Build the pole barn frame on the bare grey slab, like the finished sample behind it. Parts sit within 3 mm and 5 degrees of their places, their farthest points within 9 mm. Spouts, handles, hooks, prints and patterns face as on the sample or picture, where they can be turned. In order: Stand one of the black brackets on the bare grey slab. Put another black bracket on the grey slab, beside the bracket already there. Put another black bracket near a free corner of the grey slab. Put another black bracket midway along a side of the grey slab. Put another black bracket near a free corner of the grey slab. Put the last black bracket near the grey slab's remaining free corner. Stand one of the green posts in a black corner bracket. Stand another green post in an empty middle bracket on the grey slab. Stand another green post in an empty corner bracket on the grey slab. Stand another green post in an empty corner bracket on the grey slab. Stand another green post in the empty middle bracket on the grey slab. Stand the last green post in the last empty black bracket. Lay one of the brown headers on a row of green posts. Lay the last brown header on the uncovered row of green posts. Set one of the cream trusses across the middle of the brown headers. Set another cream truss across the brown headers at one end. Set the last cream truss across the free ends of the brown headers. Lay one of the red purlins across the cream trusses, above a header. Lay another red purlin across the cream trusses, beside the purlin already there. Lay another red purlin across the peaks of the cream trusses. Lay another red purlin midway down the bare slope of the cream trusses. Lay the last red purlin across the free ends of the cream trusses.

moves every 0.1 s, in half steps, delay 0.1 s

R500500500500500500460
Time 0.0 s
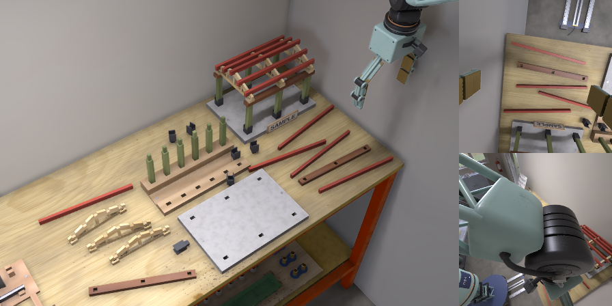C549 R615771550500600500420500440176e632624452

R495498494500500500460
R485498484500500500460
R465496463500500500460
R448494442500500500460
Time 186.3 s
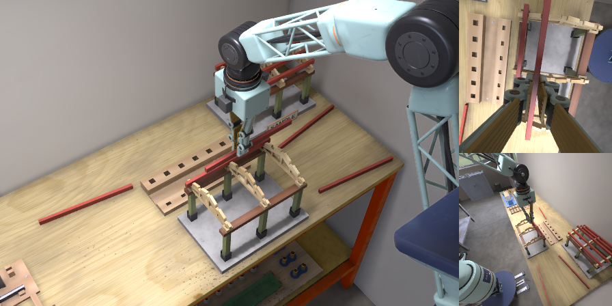C549 R509777497502600501560500420008e579631426

R481548486
R494534495
hold
R501504498
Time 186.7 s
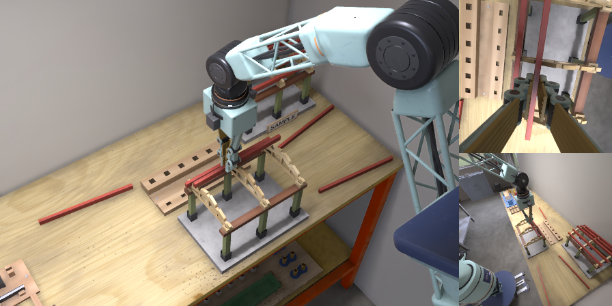C549 R505785494501600500560500420008e576633428

hold
hold
R499504502500502500500
R497508500
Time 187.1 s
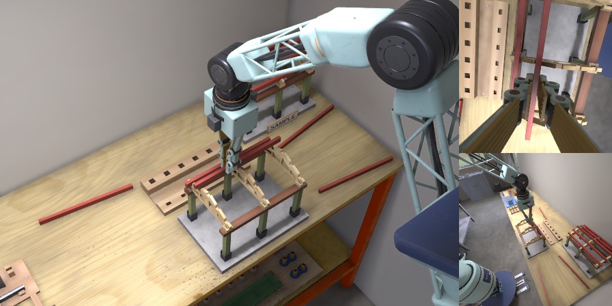C549 R505786493501600500560500420008e576633428

R497510500
R500508500
R500508500
R500510500
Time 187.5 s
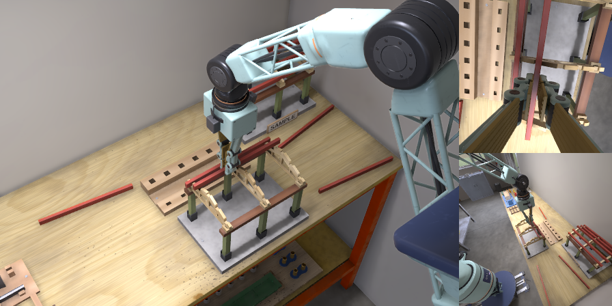C549 R505787494500600500560500420008e575633429

R500514500
R500514500
R500514500
R500512500
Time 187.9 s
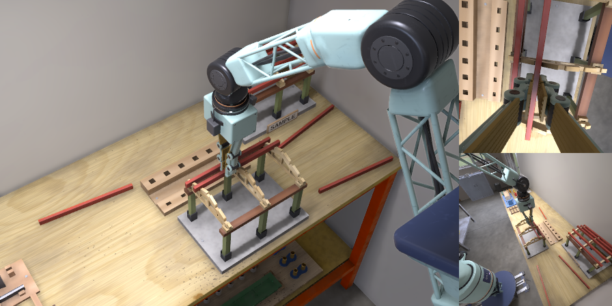C549 R505790494501600500560500420008e573634430

hold
hold
hold
R500506500500500500514
hold
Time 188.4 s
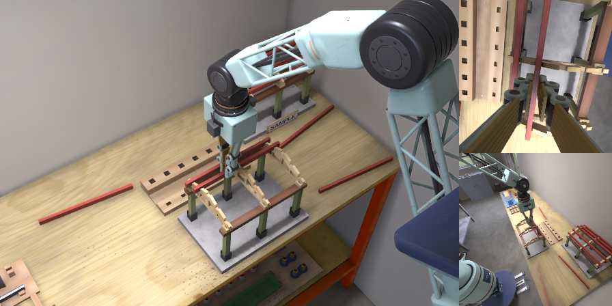C549 R505791494500600500560500420008e573634430

hold
hold
hold
hold
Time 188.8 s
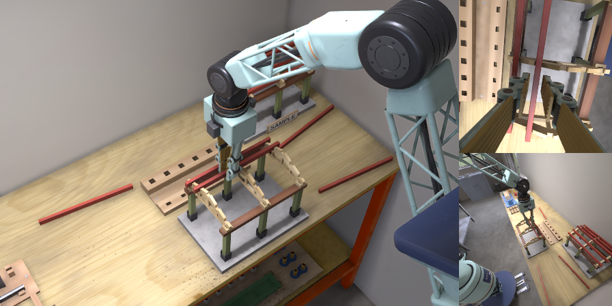C549 R505792494500600500560500420023e573634430

R500490500
R500476500
R504456501
R512438504
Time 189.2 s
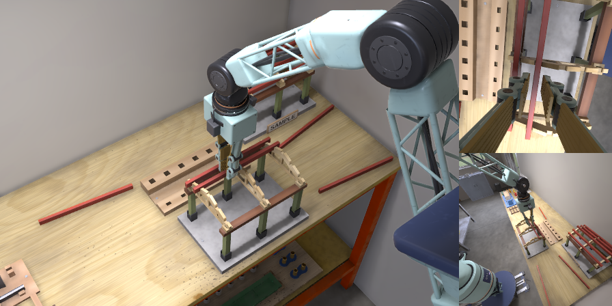C549 R505788494500600500560500420023e575633428

R533432512500502500503
R561442525
R589464535500504500500
R602484540498504499500
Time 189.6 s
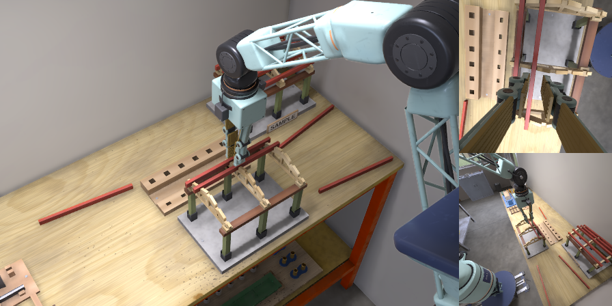C549 R514776497499600501559501419026e586628425

R607500540500504497500
R606512542500504497500
R607518540500504497500
R608522541501504496500
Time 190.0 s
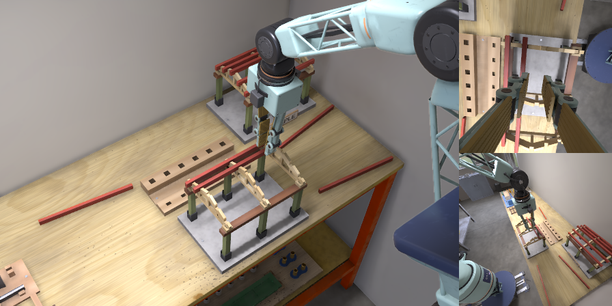C549 R536776505498600500556501417026e596626427

R605524542501504496500
R607524540502504497500
R605524542502504497500
R605524539502504494500
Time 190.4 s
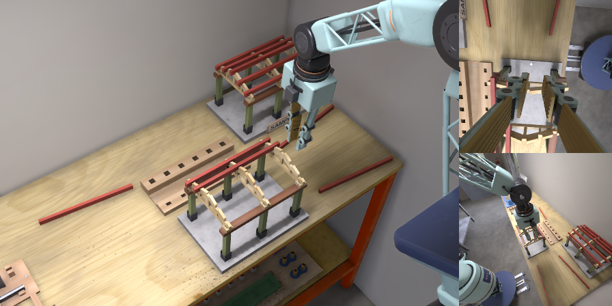C549 R558781514498600499554501416026e605626431

R605526542502504494500
R604528541502504497500
R605534539502504497500
R601542538502504494500
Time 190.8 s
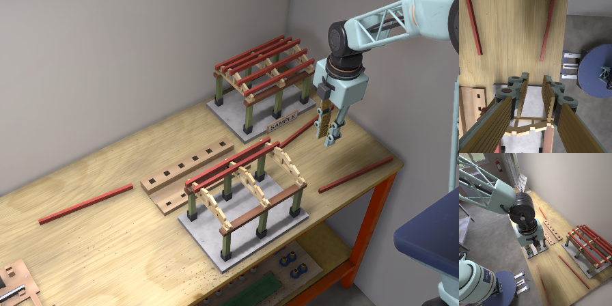C549 R580786522498600499551501414026e612627437

R595554536502504494500
R589566535
R569582528502504497500
R543598519
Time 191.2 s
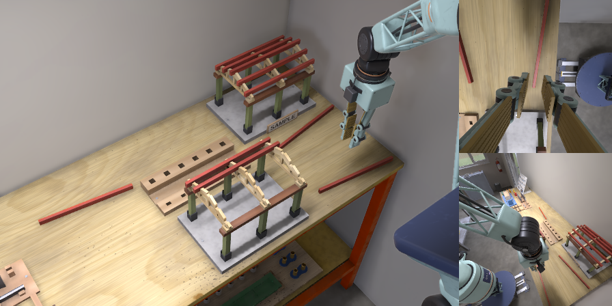C549 R600798530498600499549500413026e618632449

R523610509
R508614503
R501608498
R497592500
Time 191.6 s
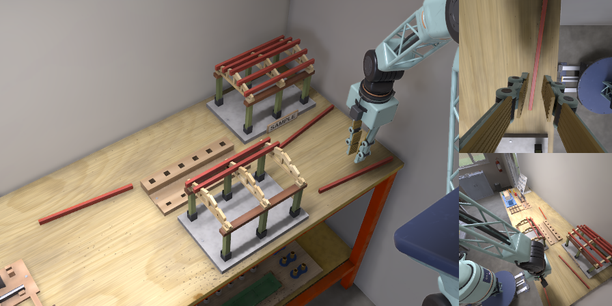C549 R604820532499600499548500412026e616641466

R498568499
R500544500
R501524498
R500508500
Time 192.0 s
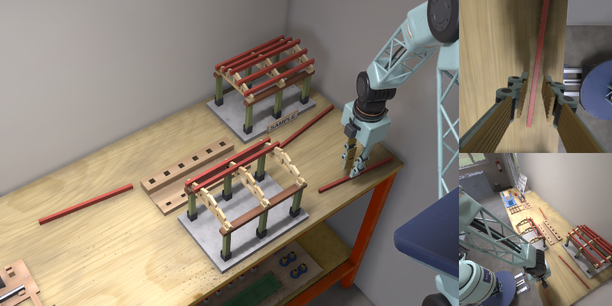C549 R604833532500600500548500413026e614647473

hold
hold
hold
R498510499
R497520498
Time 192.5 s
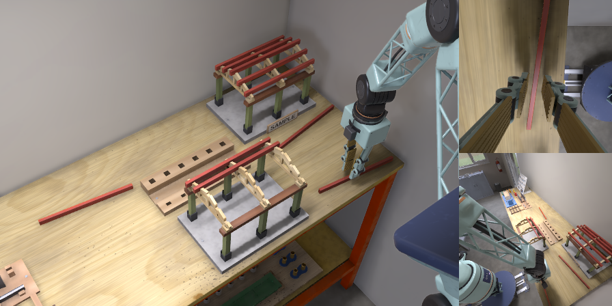C549 R604834532500600500548500413026e614647474

R497532500
R498534499
R500526500
R500516500
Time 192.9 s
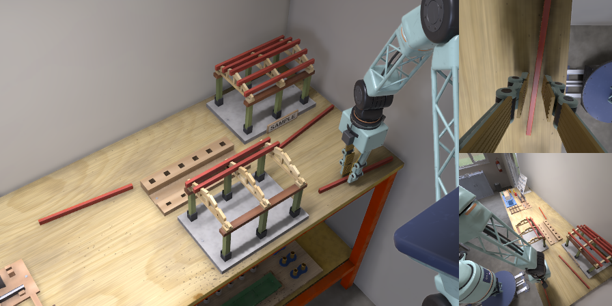C549 R603840531500600500548500413026e613651478

hold
R500504500
hold
R500500500500500500474
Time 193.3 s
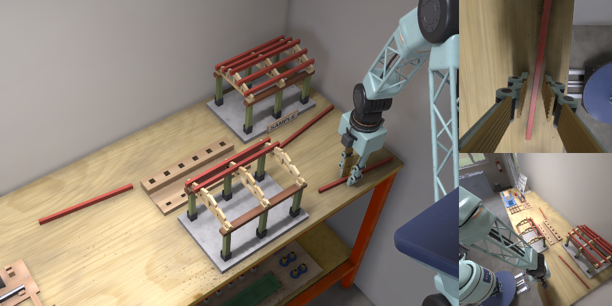C549 R603842531500600500548500413026e613652479

hold
hold
hold
hold
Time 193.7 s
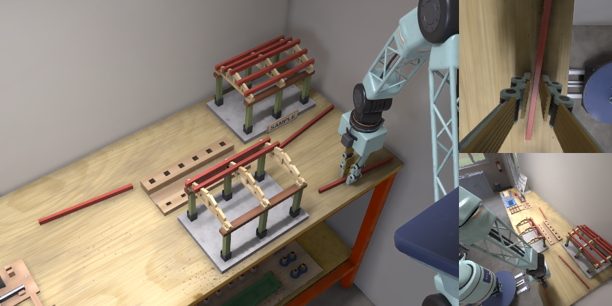C549 R603842531500600500548500413009e613652479

hold
hold
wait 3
R500484500
R500464500
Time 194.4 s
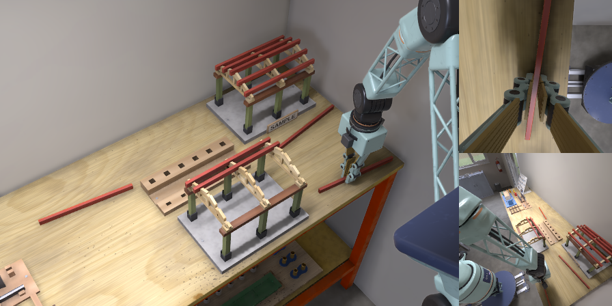C549 R603842531500600500548500413008e613651478

R500432500
R500410500
R501392498
R500388500
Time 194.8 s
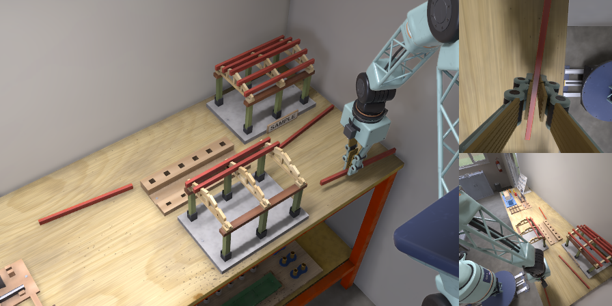C549 R603826531500600501548501413008e615641465

R499386502
R494386498
R477392491
R456402478498498499500
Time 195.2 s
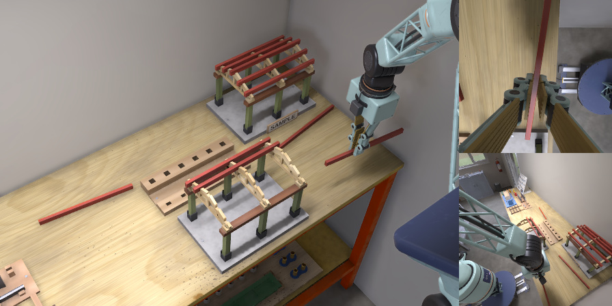C549 R602802531500600501548501413008e617631448

R433418469
R418432460497496500500
R407448455497494500500
R402458451
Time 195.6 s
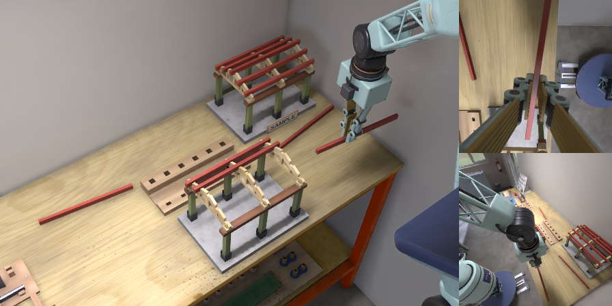C549 R588785524501600501550501414008e613626434

R399466452498496503500
R398470450496496505500
R398472450496494505500
R398472450
